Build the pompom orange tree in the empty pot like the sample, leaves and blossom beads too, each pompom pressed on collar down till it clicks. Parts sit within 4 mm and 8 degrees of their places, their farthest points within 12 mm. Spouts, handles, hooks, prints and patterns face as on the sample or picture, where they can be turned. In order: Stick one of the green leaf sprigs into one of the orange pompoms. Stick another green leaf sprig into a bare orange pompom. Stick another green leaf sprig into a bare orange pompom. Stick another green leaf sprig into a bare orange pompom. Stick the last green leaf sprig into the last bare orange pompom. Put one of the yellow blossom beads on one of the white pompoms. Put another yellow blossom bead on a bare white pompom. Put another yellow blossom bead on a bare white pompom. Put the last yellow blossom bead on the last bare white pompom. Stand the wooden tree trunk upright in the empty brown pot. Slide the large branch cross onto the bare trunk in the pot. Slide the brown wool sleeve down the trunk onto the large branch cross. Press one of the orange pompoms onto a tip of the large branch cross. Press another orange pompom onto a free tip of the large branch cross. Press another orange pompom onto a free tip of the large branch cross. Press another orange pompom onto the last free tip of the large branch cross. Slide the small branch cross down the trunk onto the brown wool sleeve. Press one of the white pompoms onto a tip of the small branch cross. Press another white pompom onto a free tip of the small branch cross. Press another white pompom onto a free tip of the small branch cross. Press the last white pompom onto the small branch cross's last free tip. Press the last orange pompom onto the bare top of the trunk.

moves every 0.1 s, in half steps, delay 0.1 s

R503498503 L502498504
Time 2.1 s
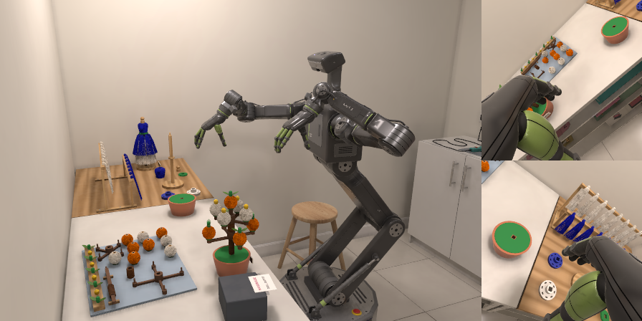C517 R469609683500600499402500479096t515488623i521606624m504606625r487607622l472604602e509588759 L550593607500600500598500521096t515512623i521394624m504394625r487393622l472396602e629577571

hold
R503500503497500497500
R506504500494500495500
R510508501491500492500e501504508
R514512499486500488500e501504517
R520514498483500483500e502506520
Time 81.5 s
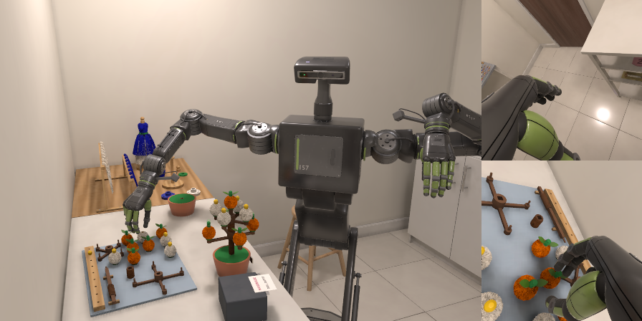C517 R411651566496600495451494413036t515521625i524572625m506573625r490541565l479539559e452580654 L628593509501600500531500595096t515512623i521394624m504394625r487393622l472396602e701576559

R427500477500534500500
R427502477501534498500
R426504479498534499500
R426506479498534499500
R428508480500534500500
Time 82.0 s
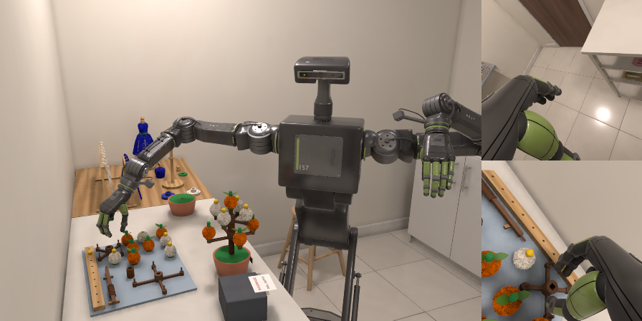C517 R391652560497600496426495433036t515521625i524572625m506573625r490540566l479539559e446586641 L628593509501600500531500595096t515512623i521394624m504394625r487393622l472396602e701576558

R432508478500532500500
R442508482500526500500
R456504486500520500500
R477500493499512502500
hold
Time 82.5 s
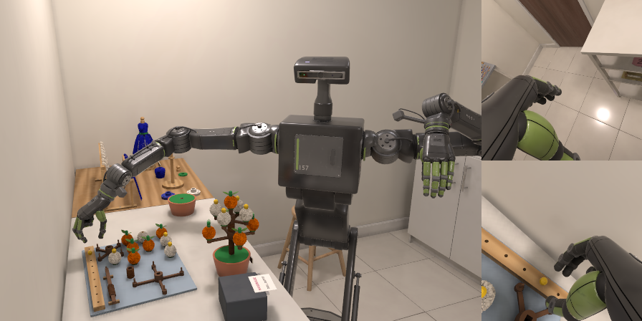C517 R376654556498600496412496452036t515521625i524572625m506573625r490540566l479539559e443591629 L628593509501600500531500595096t515512623i521394624m504394625r487393622l472396602e701576558

hold
hold
R500514497t500506500i500497501m500495500
R501530493
R501538490i500496500m500495500
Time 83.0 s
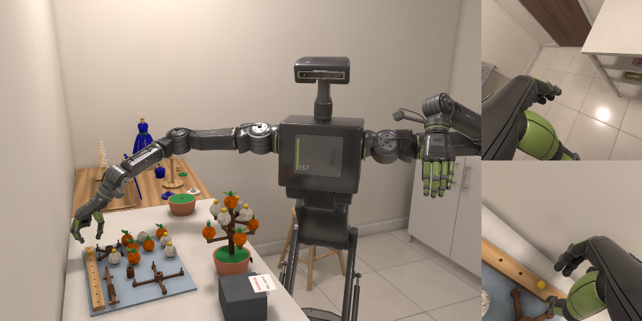C517 R375655555497600496411495454035t515522625i524572625m506572625r490540566l479539559e443591628 L628593509501600500531500595096t515512623i521394624m504394625r487393622l472396602e701576559

R501534490t500505500i500494500m500495500
R502530494t500505500i500494500m500495500
R502524494i500495500m500495500
R501514498t500505500i500494500m500495500
Rt499505500i500494500m500495500
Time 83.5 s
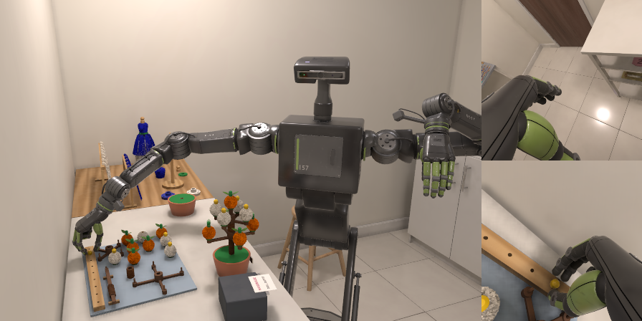C517 R375664553497600496412495454018t516531625i524564626m506563625r490540566l479539559e443594624 L628593509501600500531500595096t515512623i521394624m504394625r487393622l472396602e701576559

Rt499505500i500494500m500495500
Rt500505500i500494500m500495500
Rt500500499i500493500m500495500
Rt500502499i499497499m500499499
Rt501507497i499497498m500498498r500500499
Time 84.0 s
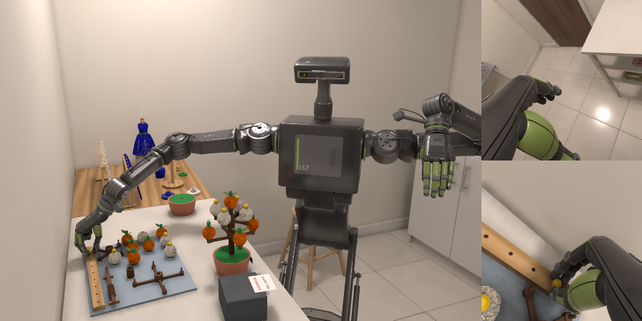C517 R375665553497600496411495454007t515535625i525557627m506557626r490540566l479539559e443595624 L628593509501600500531500595096t515512623i521394624m504394625r487393622l472396602e701576559

Rt501513497i498496498m500497498r500500497l500500498
Rt501514496i499495498m500495498
Rr500500497l501500497
Ri498493497m499494497r500500497
Rl501501497
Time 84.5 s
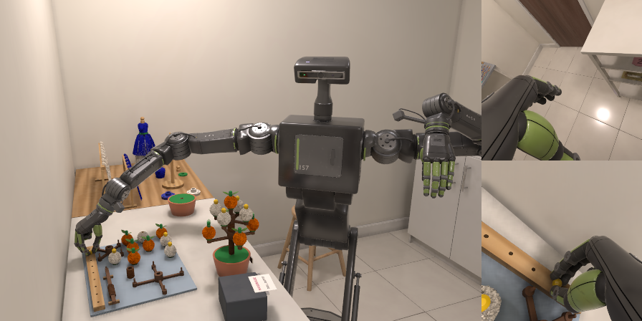C517 R375665553497600496412495454005t515537624i524556626m507557625r490540563l479539557e443595624 L628593509501600500531500595096t515512623i521394624m504394625r487393622l472396602e701576559

R501496498i498494498r500500497
R500494500
R500490500r500501497l500500498
R500486500
R500480500
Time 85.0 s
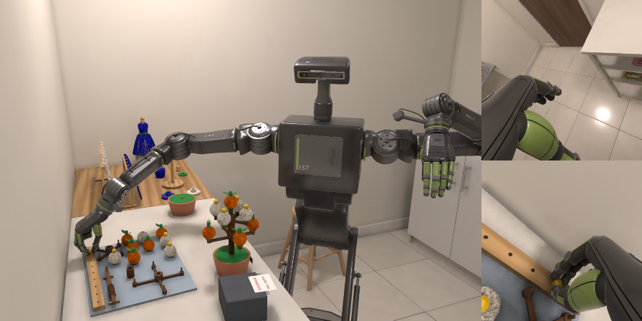C517 R375664553497600496412495454005t515537624i524556626m506557625r490541559l479540554e443595624 L628593509501600500531500595096t515512623i521394624m504394625r487393622l472396602e701576559

R502476501r500501498l500501498
R502472501
R500468500
R506464502500504500500r499501499l500501499
R518464510501512498500
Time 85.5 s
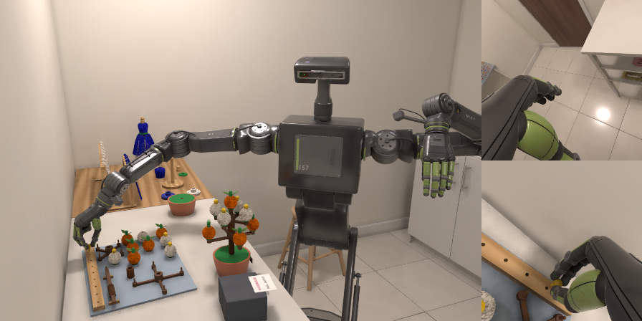C517 R375658553497600496411495454005t515537624i524556626m506557625r490542557l479541551e443593626 L628593509501600500531500595096t515512623i521394624m504394625r487393622l472396602e701576559

R537466524501520498500
R560470541500524500500
R574472552500528500500
R580474555500530500500
R580476555500530500500
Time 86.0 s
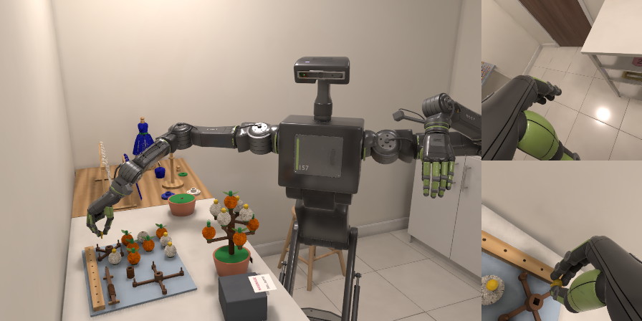C517 R388649562496600496404495474005t515537624i524556626m506557625r490543556l478542551e446585641 L628593509501600500531500595096t515512623i521394624m504394625r487393622l472396602e701576559

R580478555501530498500e517484551
R578490553501532498500e516492540
R575512551501532498500
R563530543501528498500
R546538532501522498500
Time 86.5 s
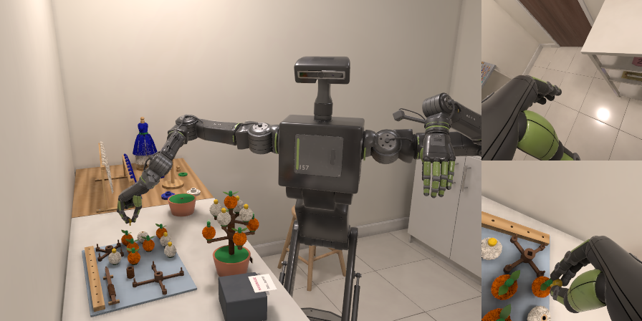C517 R407647575494600497400494499005t515537624i524556626m506557625r490543556l478542551e450582650 L629593509501600500531500595096t515512623i521394624m504394625r487393622l472396602e701576558

R528530519501514498500
R512514508501506498500
R504502501501502498500
hold
hold
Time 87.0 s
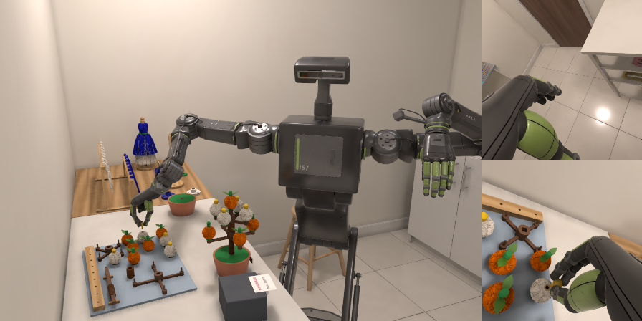C517 R414653580494600498401495511005t515537624i524556626m506557625r490543556l478542551e450582651 L628593509501600500531500595096t515512623i521394624m504394625r487393622l472396602e701577558

hold
hold
R498500496
hold
R500500497
hold
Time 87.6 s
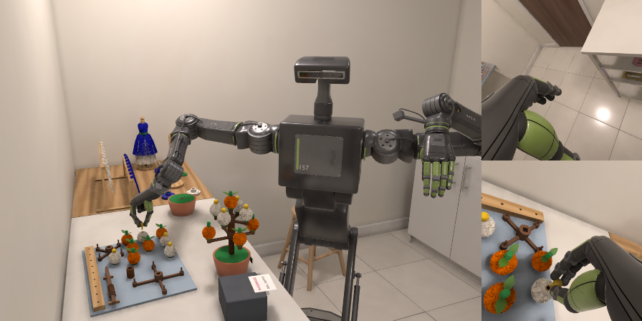C517 R413653580495600498401495511005t515537624i524556626m506557625r490543556l478542551e450582650 L628593509501600500531500595096t515512623i521394624m504394625r487393622l472396602e701577558

hold
R501506498504500501500
R501512498510500501500
R501514498t500511497
R500514500
R501514498
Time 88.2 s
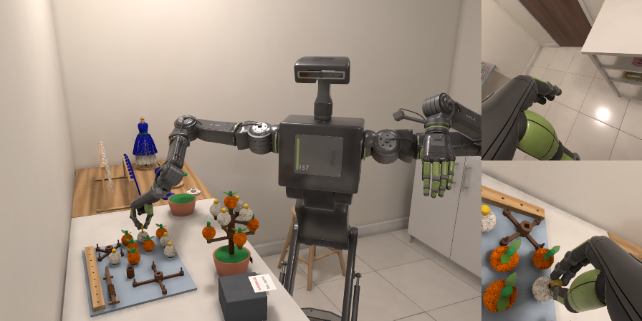C517 R413656580494600503401494511005t514537624i524556626m506557625r490543556l478542551e448583648 L628593509501600500531500595096t515512623i521394624m504394625r487393622l472396602e701577558

R501514498
R500514500t501509497m500495498
R500514500t501510496
R500510500t501511496
hold
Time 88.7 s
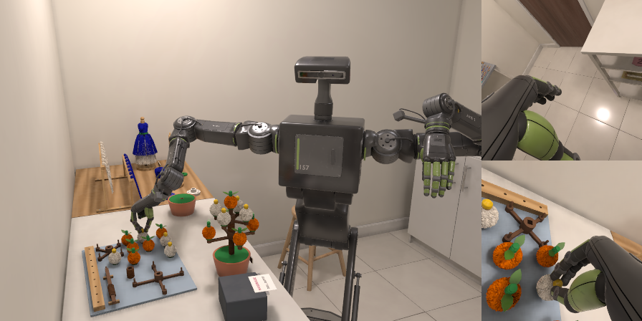C517 R414659579494600503401494511005t514537624i524556626m506557625r490543556l478542551e448584646 L629593509500600500531500595096t515512623i521394624m504394625r487393622l472396602e701577558

hold
hold
R500500500t501505499i499497499m500497499
R501498498t501500500i500499500m500499500
Rt500498500i500502500m500502500
R501494498t500496500i500504500m500504500
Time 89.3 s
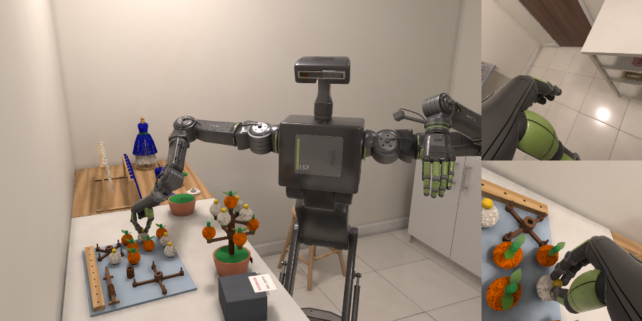C517 R414659580494600503401494511006t514536624i524557626m506557625r490543556l478542551e448584646 L629593509500600500531500595096t515512623i521394624m504394625r487393622l472396602e701577558

R505476497499498502500t500490500i500510500m500511500r500499502l500499501
R509456492499496502500t501488500i500513500m500513500r501497503l501497503
R519458484496486502500t501492500i500509500m500508500r500498506l501498505
R528472474492472503500r500499504
R532480469489466504500r500500503
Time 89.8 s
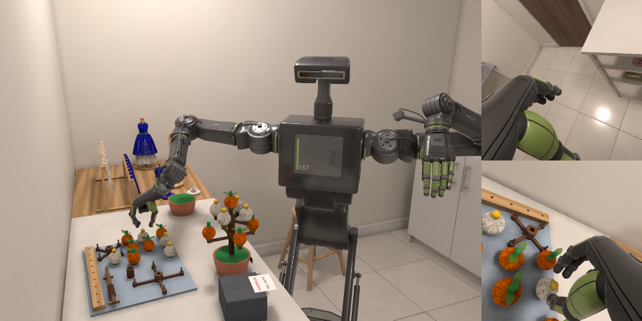C517 R417652577493600500400493503031t515524624i524569626m506570625r490540561l479539555e449583649 L629593509501600500531500595096t515512623i521394624m504394625r487393622l472396602e701577558

R534484466489466504500r500500502l500501503
R534484466489466504500r500500502l500500504
R534484466489466504500r500500502
R533484468489466504500r500500502
R534484469489466504500r500500502
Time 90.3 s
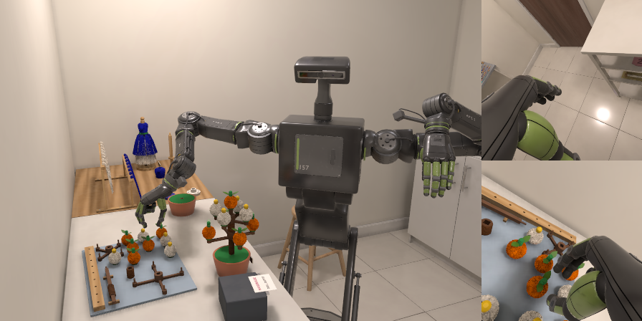C517 R425648567491599487405488472031t515524624i524569626m506570625r490540564l478539559e451580653 L629593509501600500531500595096t515512623i521394624m504394625r487393622l472396602e701577558

R536484467487466502500
R534484466489466504500e507502514
R531486466489466504500
R531484466489468504500
R533484468489468504500
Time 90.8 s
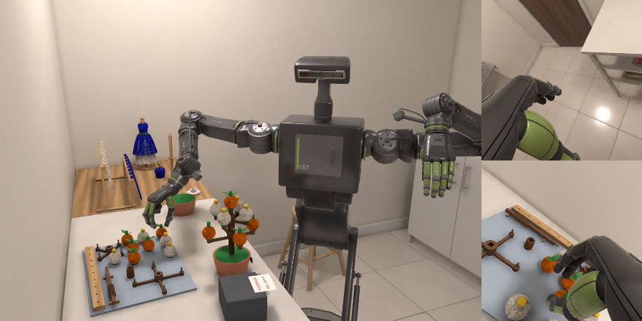C517 R434644558494597475419480445031t515524624i524569626m506570625r490540566l478539560e453580657 L629593509501600500531500595096t515512623i521394624m504394625r487393622l472396602e701577558

R531484466489466504500
R531486466489466504500
R530486468489468504500
R526486472490472502500
R520490480492480501500
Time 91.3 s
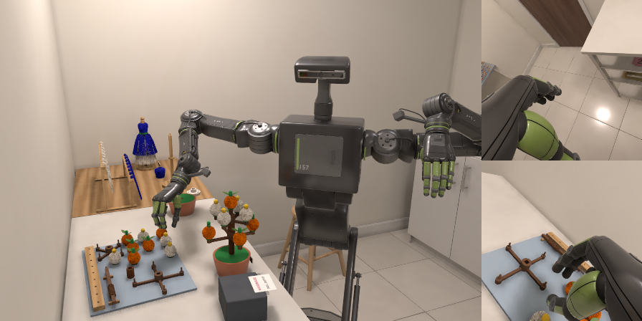C517 R443640549499594465440471426031t515524624i524569626m506570625r490540566l478539560e453579657 L629593509501600500531500595096t515512623i521394624m504394625r487393622l472396602e701577558

R510494488494490500500
hold
hold
R500500500500500500500
R500498500 L500498500
R500488500e500492500 L500488500e500488503
